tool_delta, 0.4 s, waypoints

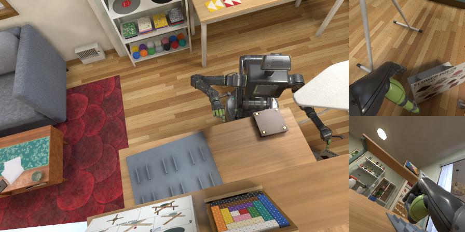R 139 1244 500, 15 35 -93, 4 -94 -34, 0, tips 21 44 80, 17 48 125, 6 44 74, -10 40 67, -22 38 60. L 1064 1897 489, 17 80 -58, -48 -44 -76, 96, tips 15 12 123, 21 -105 124, 4 -106 125, -12 -106 122, -28 -103 103. Base. Camera 2226, -12 91 40, 99 14 0

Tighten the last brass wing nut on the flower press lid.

R499500500500500500500t500500499i500499500m500499500r500500500l500500500 L499480542501499500465t500475501i500519501m500521500r500519500l501517506 B500500500
